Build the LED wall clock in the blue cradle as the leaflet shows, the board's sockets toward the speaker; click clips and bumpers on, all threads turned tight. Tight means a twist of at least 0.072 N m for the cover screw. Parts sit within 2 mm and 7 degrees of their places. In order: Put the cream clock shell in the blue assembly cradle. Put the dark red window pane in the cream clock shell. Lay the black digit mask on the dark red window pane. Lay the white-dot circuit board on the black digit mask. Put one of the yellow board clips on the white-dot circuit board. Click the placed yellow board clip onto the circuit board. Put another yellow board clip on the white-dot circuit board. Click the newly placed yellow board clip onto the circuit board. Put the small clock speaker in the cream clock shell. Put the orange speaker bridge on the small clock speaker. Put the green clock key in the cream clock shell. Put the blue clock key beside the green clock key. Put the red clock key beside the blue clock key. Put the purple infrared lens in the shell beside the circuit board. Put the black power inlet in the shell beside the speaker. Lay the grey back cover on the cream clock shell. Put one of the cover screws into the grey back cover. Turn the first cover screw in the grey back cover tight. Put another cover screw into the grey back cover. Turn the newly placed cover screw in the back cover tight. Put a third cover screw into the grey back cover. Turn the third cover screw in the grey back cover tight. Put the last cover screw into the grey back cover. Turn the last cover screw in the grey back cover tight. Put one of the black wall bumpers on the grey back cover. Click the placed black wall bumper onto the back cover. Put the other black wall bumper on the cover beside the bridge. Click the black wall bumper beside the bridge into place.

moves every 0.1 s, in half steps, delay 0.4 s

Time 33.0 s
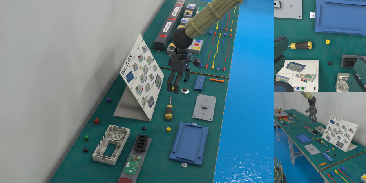C536 R547717562501600500451500413112e633577546

hold
Re507504517
Re517510544
Re522516562
Re524520569
Re525524571
Re524528569
Re522532571
Re522536571
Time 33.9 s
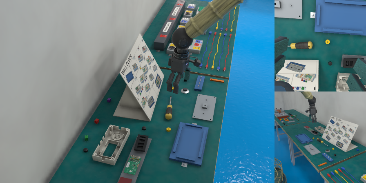C536 R547717562501600500451501413112e636579554

Re522540571
Re521544570
Re518548570
Re518552570
Re518556567
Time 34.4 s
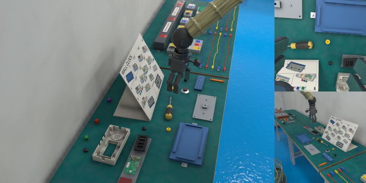C536 R547717562501600500451501413112e642587573

Re515560564
Re515562561
R500500500e512564559
Re510568557
Re509570553
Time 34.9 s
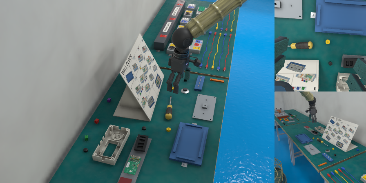C536 R547717562501600500451501413112e647600592

Re507570549
Re505556537
R500500500
R501500499
hold
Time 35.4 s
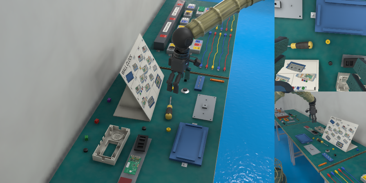C536 R547717562501600500451501413112e650618608

hold
hold
R481510491500488500500
R459524480500474500500
R423546466500450500500e414534482
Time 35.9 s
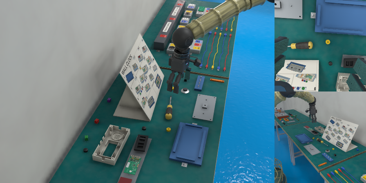C536 R547717562501600500451501413112e650625612

R394562454500430500500e384552474
R379572446501418501500e370562462
R374576444500414503500e371570455
R373576441500414503500e374578446
R372576442500414503500e380580439
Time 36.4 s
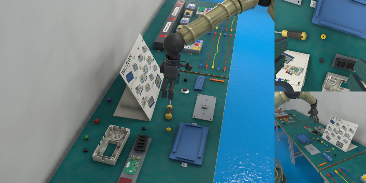C536 R535724556501600500477500403112e640628610

R372576445500414503500e387584431
R374574444500414503500e394588424
R381574445502418504500e403588419
R392570452502426504500e419580420
R423552466500448503500
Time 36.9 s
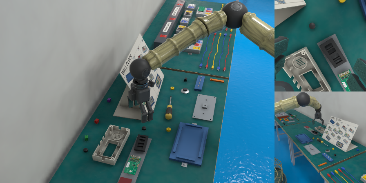C536 R500744541502600500554499416112e605648596

R458532481500470503500
R481512494
hold
R500498500500500503500
hold
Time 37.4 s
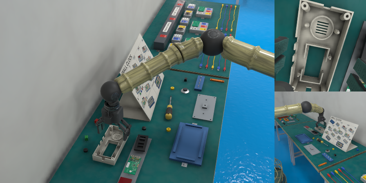C536 R474762529502600500594498465112e581670575

R500500500
R500508497501498501500
R501518493
R501532493500498500500
R501542496500498500500e496530499
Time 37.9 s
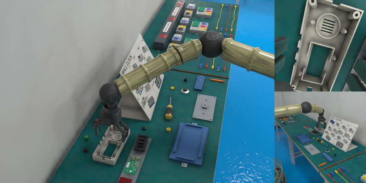C536 R472762528500600500595500468112e579672574

R500538497e494528498
R500526500
R500510500
hold
hold
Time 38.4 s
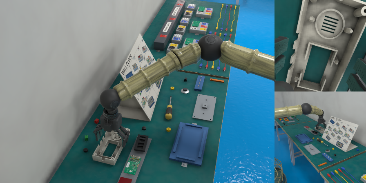C536 R473770527500600500595500470112e578675573

R500500500500500500479
hold
hold
hold
hold
hold
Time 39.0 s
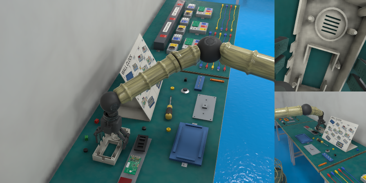C536 R472772527500600500595500470112e578677572

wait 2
R507486498
R520470502
R551454506
R584450511e556446566
R613466515e568456580
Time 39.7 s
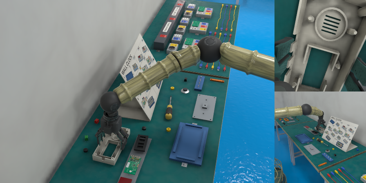C536 R473772527500600500595500470100e578677572

R628486515e577462582
R634496515e579464576
R637500515e581472572
R638500516500498497500e582476568
R637500515e584474562
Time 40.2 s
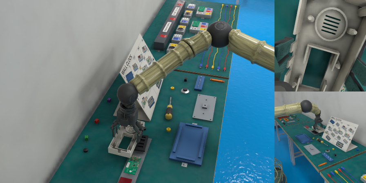C536 R493763530499600501595502470100e589666586

R633502514e582478555
R621500514e578484548
R591500512e559492536
R558502507
R527502503
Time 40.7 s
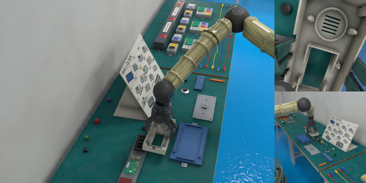C536 R526763534499600501596502470100e612657605

hold
hold
hold
R518500492499500499500
R537500485
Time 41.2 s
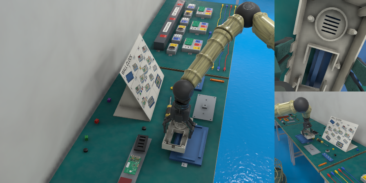C536 R548763536500600500596501470100e625655613

R557502481497498497500e525502514
R565504478496498496500e528508517
R547510483
R522512490
R505510497499500499500
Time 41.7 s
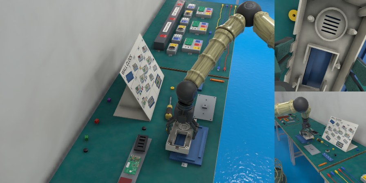C536 R553764534500600500596500471100e627654614

R500508500
R500504503
R500502503501500499500
R500500503504500498500
R499502501
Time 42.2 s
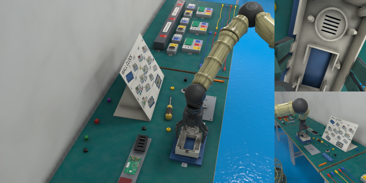C536 R562766532502600498596497471100e630656616

hold
R497500503501500501500
R497502503503500505500
R500502500505502507500
R500504500503500505500
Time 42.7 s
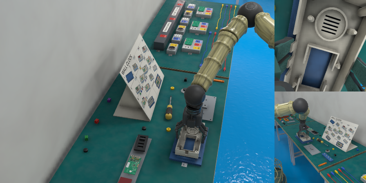C536 R561767532503600499596497472100e629656616

R500504500
hold
hold
hold
R500502500
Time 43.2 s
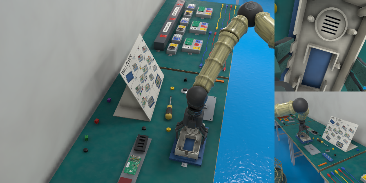C536 R561768532499600501596501471100e629655616

R500506500500500500510
hold
R501502499
R501500499
hold
hold
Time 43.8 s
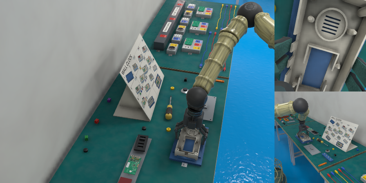C536 R561769532499600501596501471110e629656615

R500488500e506500502
R499472499500502500500e507492501
R488458489503514500500e494474489
R475452477505530497460e470466473
R454464456508556494460e432468450
R436482440511578491460e399476426
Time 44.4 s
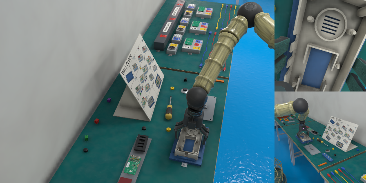C536 R561769532499600501596501471110e629656616

R424494432512590487474e386486412
R419498428510596485500e391496409
R421498427509598484500e403508414
R421500427505596483500e416518423
R419500428500596482500e429524432
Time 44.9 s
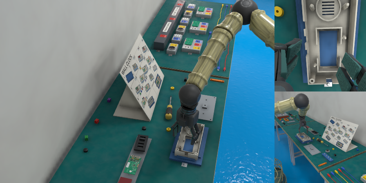C536 R552759524504600506577501436068e616649605

R419500428498598482500e441532442
R421500427493598483500e453534453
R419498425489598485500e464530462
R418500427488598487500e473532473
R417500428485598490500e481530483
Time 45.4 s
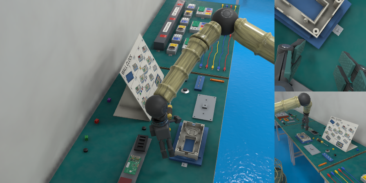C536 R530759504526597500496501400066e591651583

R417500428483598493500e488520489
R417498431480598495500e492506491
R420504431479594500500e492500488
R426510439482586502500e490488478
R445510456486564504500e492480476
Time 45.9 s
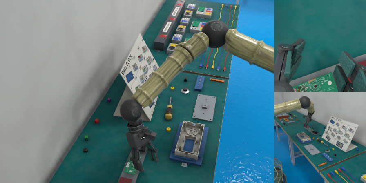C536 R508759483525591466418501443066e581660572

R464506474490540505500e495480482
R485504490496520504500e498490493
Re501496501
hold
hold
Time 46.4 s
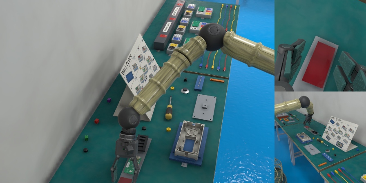C536 R489760466493584446401502515066e577659565

R501506501500500500494
R503514503
R504524504
R504528504
R501524501
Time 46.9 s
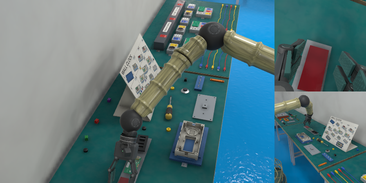C536 R486761464485582445404500528066e577657564

R500516500
hold
R501502499
R501500499500500500479
R500500500
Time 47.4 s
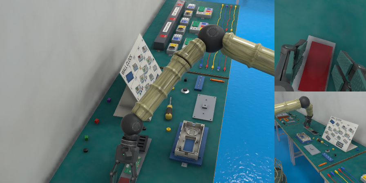C536 R486767465485582445404501528060e576660564

hold
hold
hold
hold
R506484502
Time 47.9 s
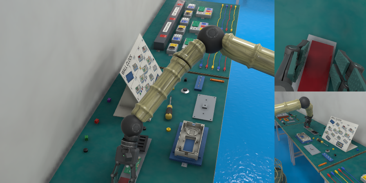C536 R487768465485582445404501528052e576661564

R516468512
R542456534e536460543
R571454555e555450565
R592468574e570452581
R603486583e579460586
R608500586e583468584
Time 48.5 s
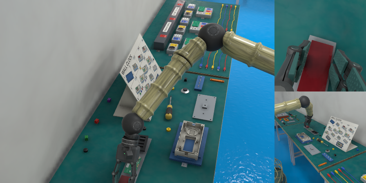C536 R488764466484582445404500528048e577658566

R610500587e588474584
R611502588e594480584
R610502590501500499500e600484581
R609502589
R608502586
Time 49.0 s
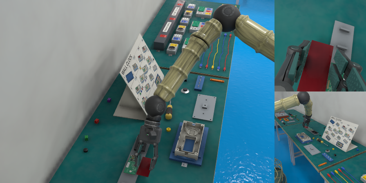C536 R509758483484582445404500528048e596645586

R605502583500500497500e612496567
R598504579e611504562
R574508561e586506545
R547510537501500499500e554506527
R524508516501500499500e525502511
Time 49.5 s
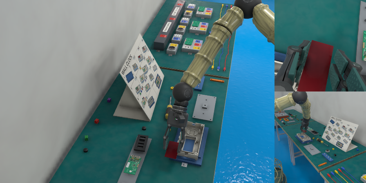C536 R541758509483582445404500529048e623640607

hold
hold
hold
R499508501494500495500
R500516500489500488500
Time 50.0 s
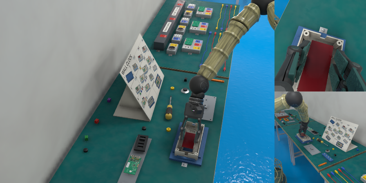C536 R559759523483582445404500529048e643641617

R499516501488500489500
R500512500493500493500
R500508500
R500506500
R501504501
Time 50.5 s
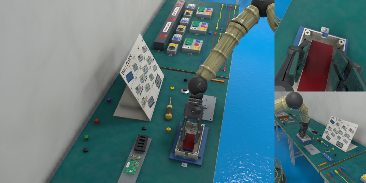C536 R559761523487580442405506529048e643646619

R500504503503500500500
R499502501507500498500
R499502501508500497500
R497502500506500500500
R499502501503500503500
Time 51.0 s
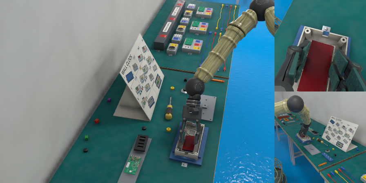C536 R559763523490579439405510529048e643650620

R500502500503500511500
R503502500505500515500e507486498
R503502500505500510500
R503504500
R500504500501500501500
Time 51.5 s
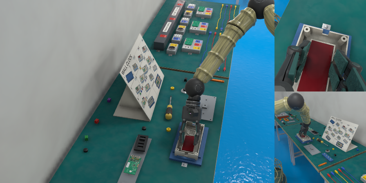C536 R558764523490581443405509529048e640646618

hold
hold
R500502500
R500506500
R500510500
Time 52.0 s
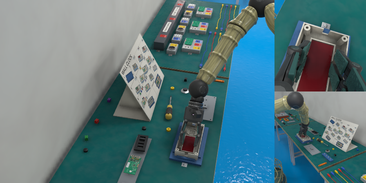C536 R559765523484582445404501529048e641644617

R501510499500500500510
R501506499500500500506
R500500500
hold
hold
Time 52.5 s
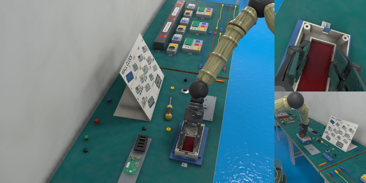C536 R559766523483582445404500529048e640645617

hold
R500486500
R500472500
R500462497e518482500
R494460498500500500512e517488502
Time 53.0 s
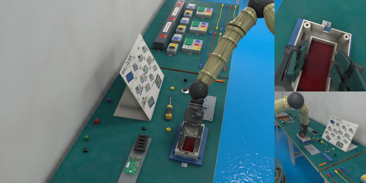C536 R559767523484582445404501529054e640645617

R472472502500498500500
R446490503
R410500505500496500500e447530487
R381500507500494500500e430544483
R370500507500494500500e419550476
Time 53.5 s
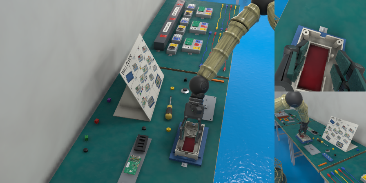C536 R558759523483582445404500529059e643641617

R369502506500494500500e417546469
R373506507501494501500e419546465
R381510507501494501500e423548463
R412512505
R445512502500498503500
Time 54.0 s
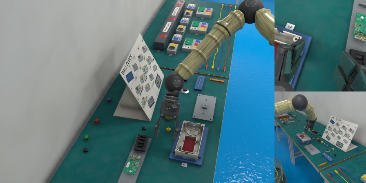C536 R529758525487582444403501524066e628650613

R475506501
hold
hold
R500500500
R500500500500502500494
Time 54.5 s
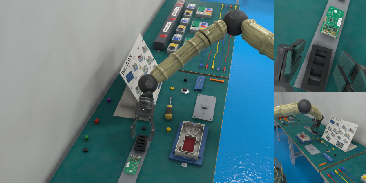C536 R506761526490582444402501519066e610661605

R500506500
R501512499
R501522499
R500528500
R500524500
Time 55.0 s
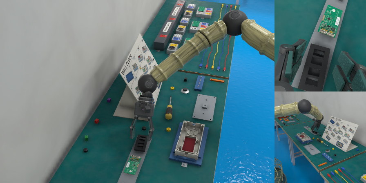C536 R505761526489582444402500520060e610661605

R500514500
R500506500
hold
R500500500500498500479
hold
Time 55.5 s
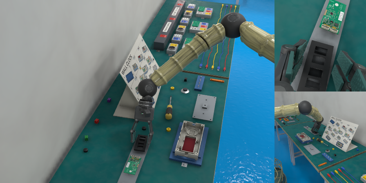C536 R505767526489582444402500520060e609664604

hold
hold
hold
hold
R506488500e509494505
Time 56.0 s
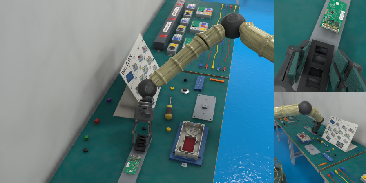C536 R505768526489582444402500520048e609664604

R515474498500502500500e516484509
R541460496e534464516
R570454493500504500500e551450524
R599466494501506499500e570446533
R617482492500506500500e577452534
R624494490499504499500e577458531
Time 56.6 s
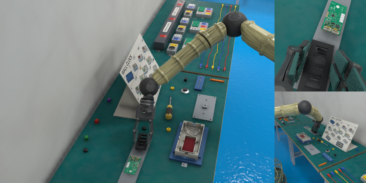C536 R507765526489582444402500520048e610663605

R624500490500504497500e574460526
R618500490500506497500e569464522
R607502491
R580506494500502497500
R548510497500502497500
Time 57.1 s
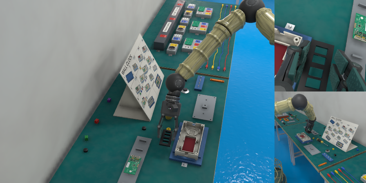C536 R537758524485582445403500526048e629649613

R521508497
hold
hold
hold
R500508500494500495500
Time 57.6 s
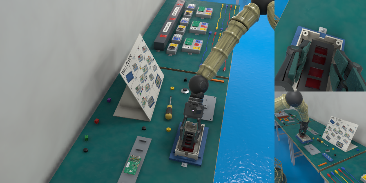C536 R558759523484582445404501529048e642641617

R500514500488500489500
R499516501488500492500
R499512501493500496500
R500508500497500497500
R500506500
hold
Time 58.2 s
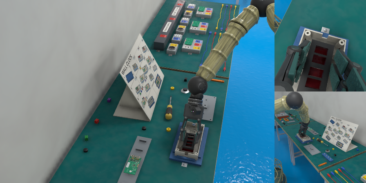C536 R559761523487580442405506529048e643646619

R500502503503500500500
R501502501507500498500
R499504499510500498500e485476487
R497502500
R499500501503500503500
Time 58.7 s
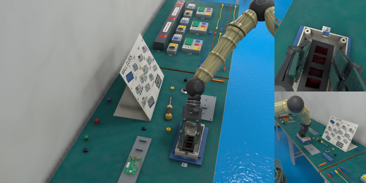C536 R559763523489579439405509529048e643650621

R500500500503500511500
R501502499505500515500
R504504498503500511500
hold
R500502500
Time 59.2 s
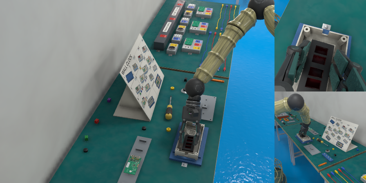C536 R558764523489581443405508529048e641647618

hold
hold
hold
R500504500
R501506499
